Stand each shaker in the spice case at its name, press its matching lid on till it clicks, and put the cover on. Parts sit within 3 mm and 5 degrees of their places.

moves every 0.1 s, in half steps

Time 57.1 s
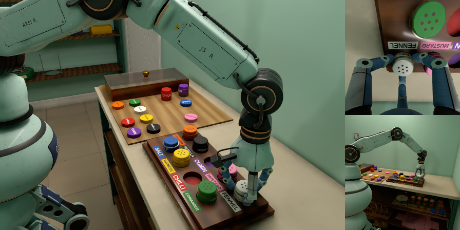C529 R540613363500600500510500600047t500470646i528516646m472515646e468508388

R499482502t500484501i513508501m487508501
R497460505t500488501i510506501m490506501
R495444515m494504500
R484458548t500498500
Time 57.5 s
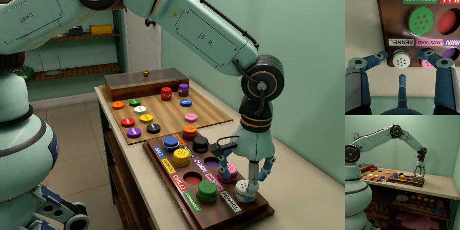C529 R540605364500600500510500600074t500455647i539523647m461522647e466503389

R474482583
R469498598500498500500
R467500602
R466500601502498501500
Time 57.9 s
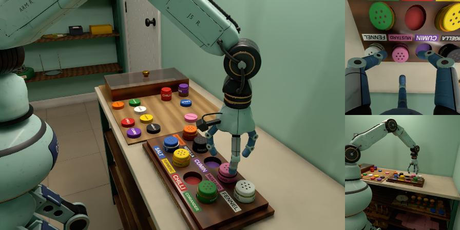C529 R533603384501600499509501600076t500454646i539523647m460523646e462492400

R466500601
R468500600502498501500
R468500600
R466500599500498500500
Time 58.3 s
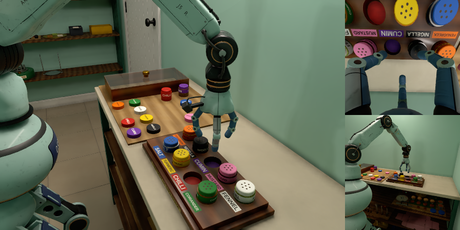C529 R526603406500600500508500600076t500454646i539523647m460523646e458486411

R466500599
R468500600502498501500
R468500600
R468500600502498501500
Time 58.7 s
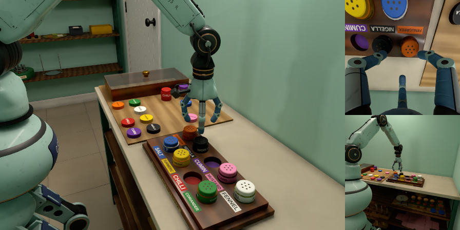C529 R519603428500600500507500600076t500454646i539523647m460523646e454482422

R466500599
R466500601
R466500601499498502500
R468500600
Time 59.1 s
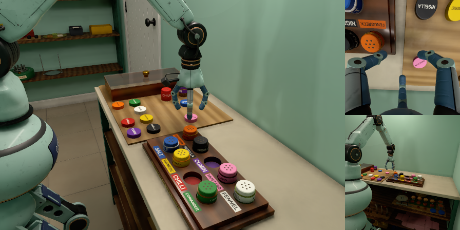C529 R511603450500600499505501600076t500454646i539523647m460523646e450481432

R468500600502498501500
R466500599
R466500601502498501500
R466500599
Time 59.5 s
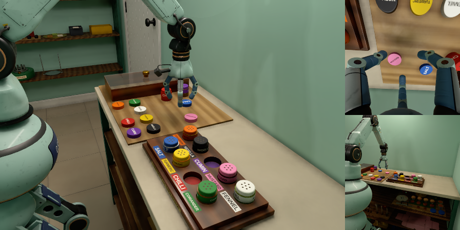C529 R504603472500600499504501600076t500454646i539523647m460523646e447482442

R466500599502498501500
R466500599502498501500
R467500602
R466502599501498498500
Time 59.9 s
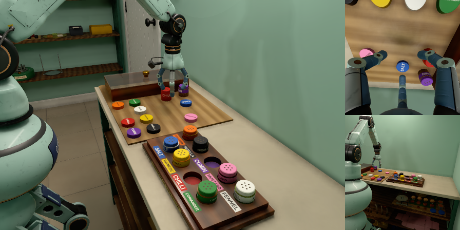C529 R497603494500600499503501600076t500454646i539523647m460523646e444485453

R468502596
R475504577502498501500
R482506553
R491504529
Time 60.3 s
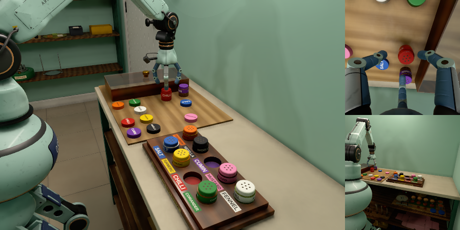C529 R491603511500600500502500600076t500454646i539523647m460523646e441490461

hold
hold
hold
hold
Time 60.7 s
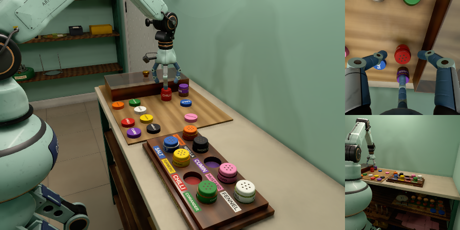C529 R491604512500600500502500600076t500454646i539523647m460523646e441491462

R501526498t500506500i495497500m505497500
R501550498t500512500i490494500m510494500
R501552498t500512500i490494500m510494500
R500540500t500512500i489494500m510494500
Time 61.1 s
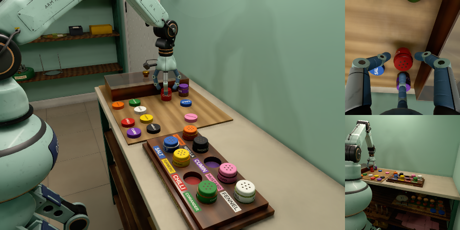C529 R491612512500600500502500600057t500464647i532519647m468518646e443495463

R500522500t500510500i490494500m510494500
R500508500t500505499i493496498m507496499
Rt500511496i485491493m515492494
Rt500519492i475486487m524487488
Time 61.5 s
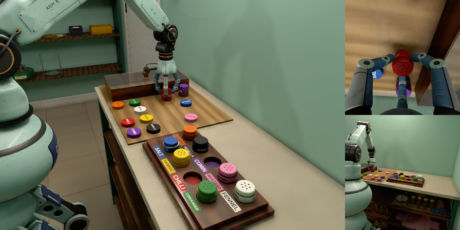C529 R491614512500600500502500600043t500471646i526514646m474515647e444497464

Rt500521491i474485486m526486486
Rt500520491
R500496500
R501478498
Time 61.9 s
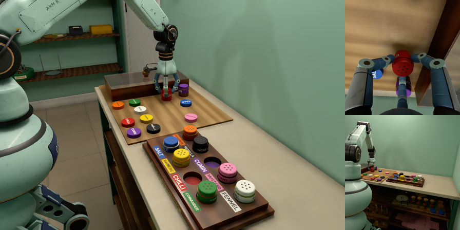C529 R491614512500600500502500600041t500473646i525514646m474514646e444496464

R502458492t500519492i474486486
R504438469
R508430442
R513440416500502500500
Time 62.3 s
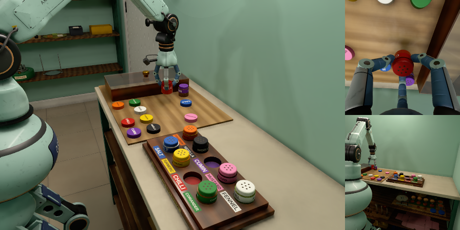C529 R492602505500600500502500600041t500473646i525514646m474514646e441487458

R516462401
R517478393
R518488391497502501500
R517496389
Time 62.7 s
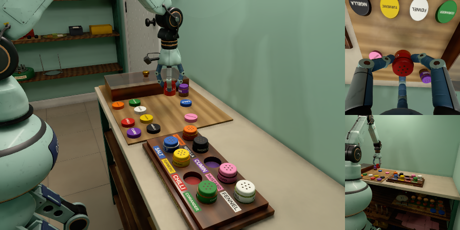C529 R495596483500600500503500600041t500473646i525514646m474514646e441478445

R517498389498502499500
R517500389
R516500390500502500500
R518500391500504500500
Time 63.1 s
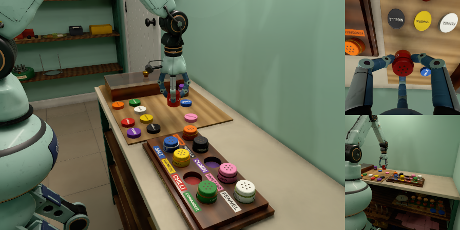C529 R499596458500600501504499600041t500473646i525514646m474514646e441473434

R518500391
R516500390497502501500
R516498390
R516500390498502499500
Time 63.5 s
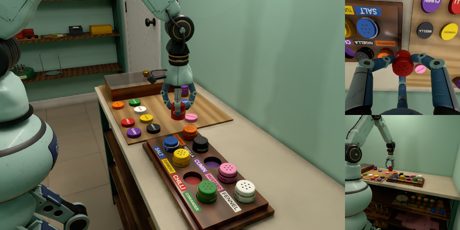C529 R502596434500600501506499600041t500473646i525514646m474514646e443472424

R517500389
R516500390498502499500
R516500390
R518500391497502501500
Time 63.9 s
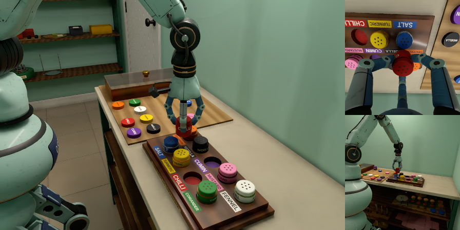C529 R506596413500600501507499600041t500473646i525514646m474514646e445472413

R517500389497504501500
R515500388
R515502394
R512504413
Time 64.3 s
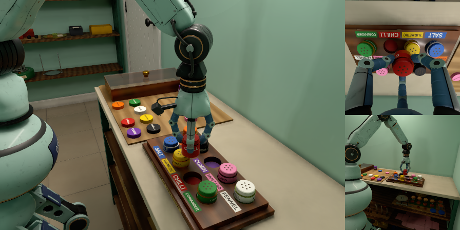C529 R510597386500600500509500600041t500473646i525514646m474514646e448475402

R510504441498502499500
R505504471
R501502494i474487487
R500500500
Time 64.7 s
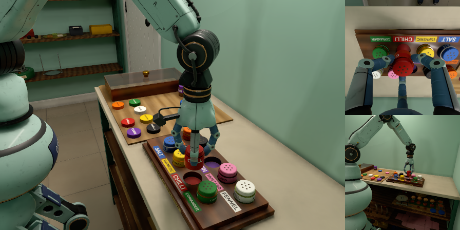C529 R511597378500600500510500599041t500473646i525514646m474514646e449477399

hold
R500502500
R499522502
R498542504
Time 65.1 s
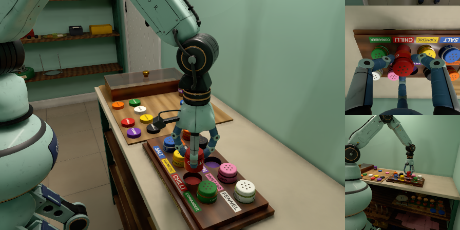C529 R511601378500600500510500599041t500473646i525515646m474514646e450478398

R499546502
R500538500
R498530499
R499522502
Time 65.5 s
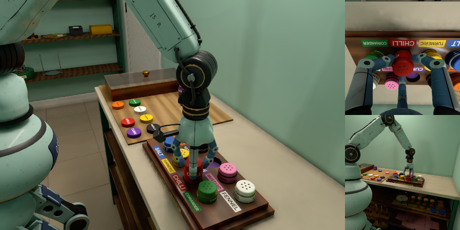C529 R511609378500600500510500599041t500473646i525515646m474514646e454482398

R499518502
R500518500
R500516500
R500512500
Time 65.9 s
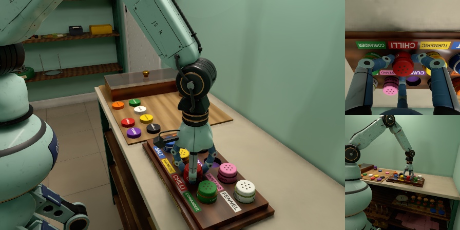C529 R511612378500600500510500599041t500473646i525515646m474514646e456484397

R500506500
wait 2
Rt500510497i486493495m514493495
Rt500499500i499500500m501500500
Rt500498500i502501500m498501500
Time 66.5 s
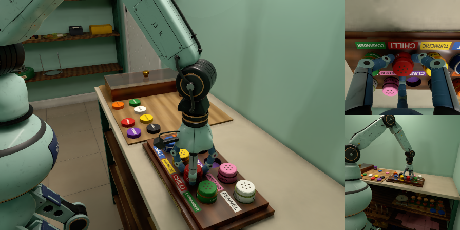C529 R511613378500600500510500599044t500471646i526515646m473515646e456485397

R500498500t500496500i503502500m497502500
R500492500t500490500i509505500m492505500
R500482500t500484500i514508500m486508500
R500460504i511506500m490506500
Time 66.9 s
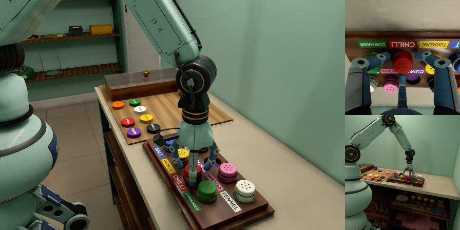C529 R511610378500600500510500599068t500458646i536521647m463521646e455484397

R499446515502498501500t500493500
R500458551502496501500
R500484589500492500500
R501498605500490500500
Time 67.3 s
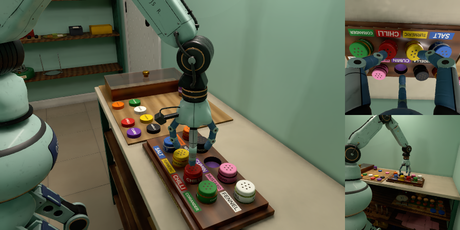C529 R511603392500600500506500600076t500454646i540523646m460522646e451478403

R501500605500492500500
R500500604500492500500
R499500606502490501500
R499500606502490501500
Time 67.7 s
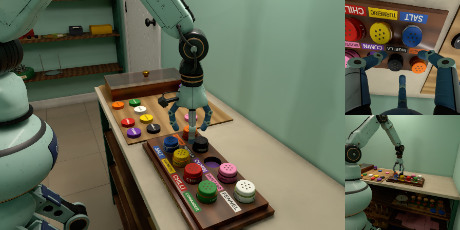C529 R511603415500600500499500600076t500454646i540523646m460523646e450477414

R500500604500492500500
R499498606501492498500
R499500606503490499500
R501500605502490501500
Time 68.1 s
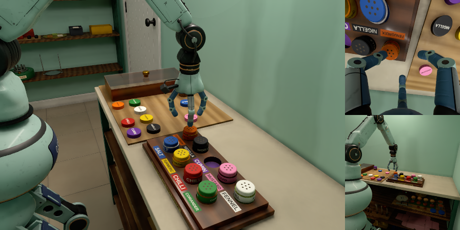C529 R510602438500600499492501600076t500454646i540523646m460523646e450478425

R501500602502492501500
R500500604502492501500
R499500606502490501500
R500500604500490500500
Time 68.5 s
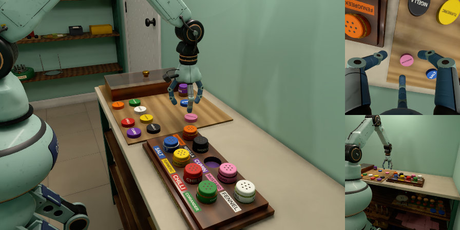C529 R510602461500600499485500599076t500454646i540523646m460523646e450482435

R499500606501492498500
R500500604503492499500
R500500604502490501500
R500500604502490501500
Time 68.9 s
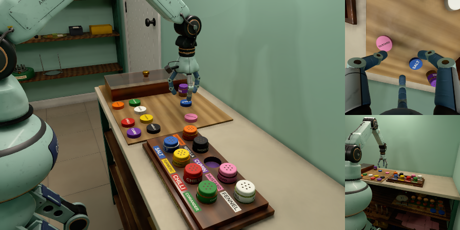C529 R510602484500600500478500598076t500454646i540523646m460523646e450488447

R500500604501492498500
R500500604501492498500
R499500606502490501500
R499502606502490501500
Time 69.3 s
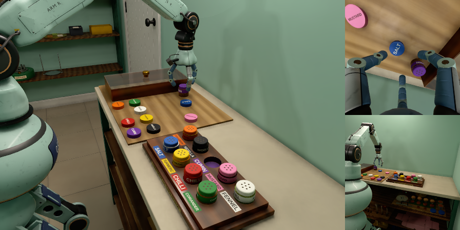C529 R510602507499600499472500596076t500454646i540523646m460523646e450498458

R499504601501492498500
R499506581501494498500
R500506557503494499500
R501502527
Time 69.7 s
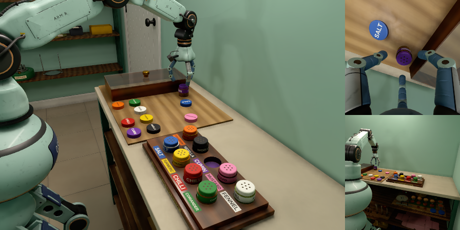C529 R510603523500600500467500594076t500454646i540523646m460523646e450510467

R500500509
R500500500500500500500
hold
hold
R502526501t500506500i495497500m505497500
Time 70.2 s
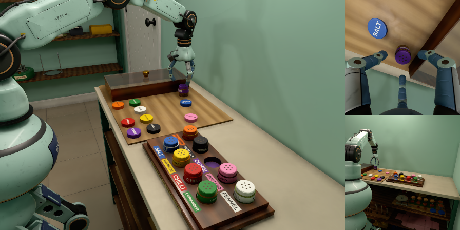C529 R510604524500600500467500594075t500455646i540523646m460522646e450511468

R504550502t500512500i490494500m510494500
R504552502t500512500i490494500m510494500
R500542500t500511500i490494500m510495500
R500524500t500510500i490494500m510495500
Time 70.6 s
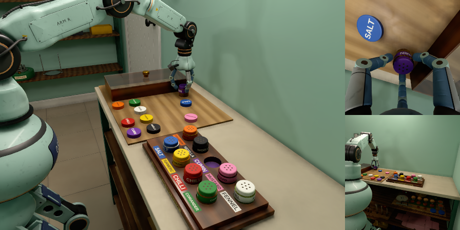C529 R511614524500600500467500594048t500469646i528516647m472516646e452518469

Rt500505499i494496498m506497498
R500500500t500511496i485491494m515491494
Rt500519492i476486488m524486488
R500500500t500520491i474486487m525486487
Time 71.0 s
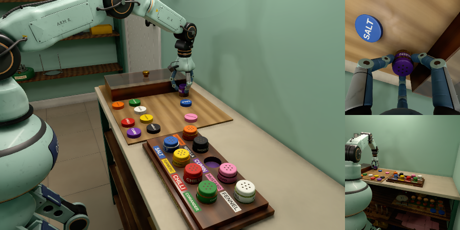C529 R511615524500600500467500594042t500472646i526514646m475514646e452518469

hold
R500496500i475486487
R501480498
R502460492i475485487
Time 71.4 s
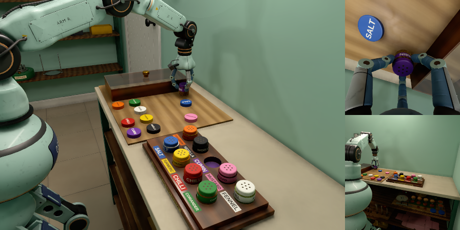C529 R511612523500600500467500594041t500472645i525515646m475514646e452517469

R503440470500504500500
R506430445500506500500
R508440422500508500500
R511460406499510502500
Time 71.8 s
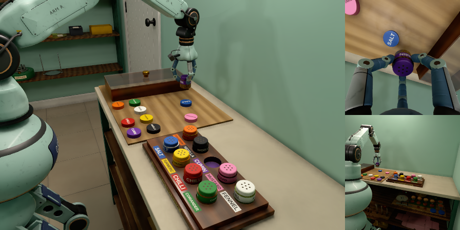C529 R512599510501600500472500596041t500472645i525515646m475514646e450502461

R513476398499510502500
R514488396500510500500
R514494396500510500500
R513498393499510502500
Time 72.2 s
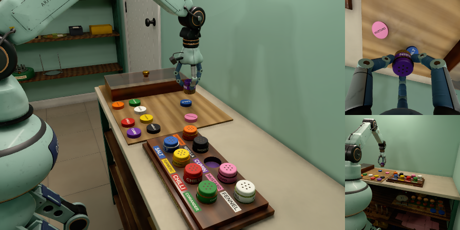C529 R515596490500600501479499598041t500472645i525515646m475514646e451491449

R513500393497510501500
R512500395498510499500
R512498395500510500500
R512498395499510502500
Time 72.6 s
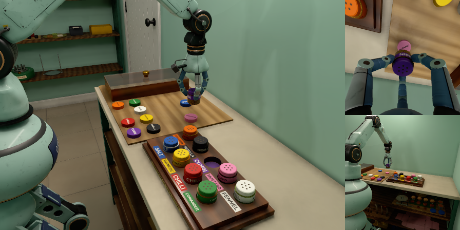C529 R518596463500600501487499599041t500472645i525515646m475514645e451484438

R515500394497510501500
R515500394498510499500
R513500393498510499500
R512500395500510500500
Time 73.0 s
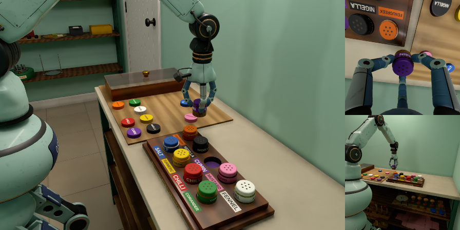C529 R521596440500600500495500600041t500472645i525515646m475514645e452482428

R513500393500510500500
R513500393497510501500
R513500393497510501500
R512500395498510499500
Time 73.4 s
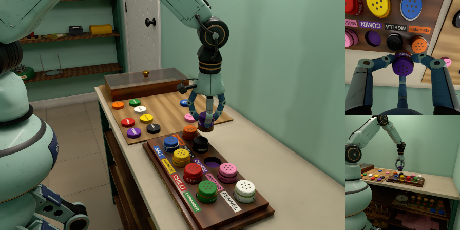C529 R523596416500600500502500600041t500472645i525515646m475514645e454481417

R513502393500512500500
R511502397500510500500
R510504418498508499500
R507504443498506499500
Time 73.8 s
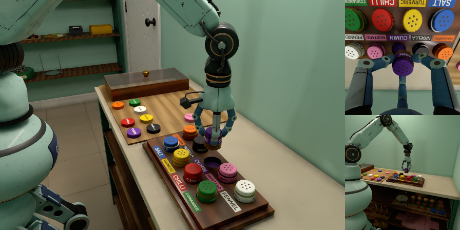C529 R526597396500600501510499600041t500472645i525515646m475514645e456483407

R504502473
R502500492
hold
hold
R499522502
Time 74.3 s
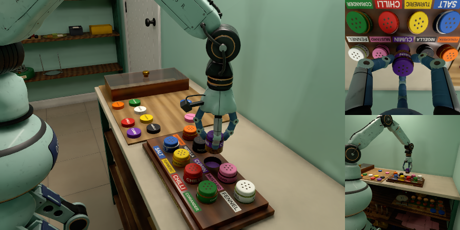C529 R526597394500600500510500599041t500472645i525515646m475514645e456484405

R499544502
R502548501
R502540501
R500528500t500519492i475484487
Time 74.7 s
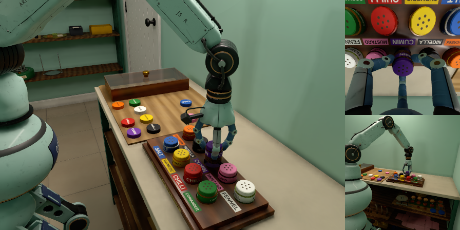C529 R526607395500600500510500599041t500472645i525515646m475514645e460489405

R498520499
R498520499
R500520500
R500516500
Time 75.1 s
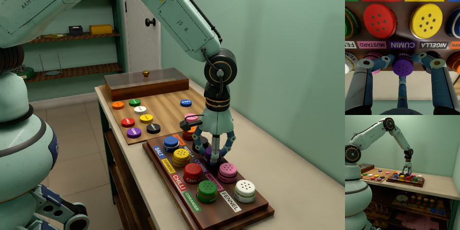C529 R526611394500600500510500599041t500472645i526514646m475514645e462491405

R500512500
R500506500
hold
hold
Rt500510497i487492495m513493496
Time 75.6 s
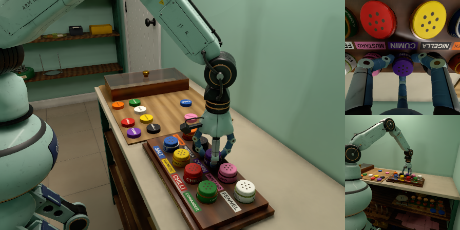C529 R526613394500600500510500599042t500472646i526515646m475515646e462492405

Rt500499500i499500500m501500500
R500500500t500498500i502501500m498501500
R500500500t500496500i503502500m497502500
R500494500t500490500i509505500m491505500
R499484502t500483500i514508500m485509500
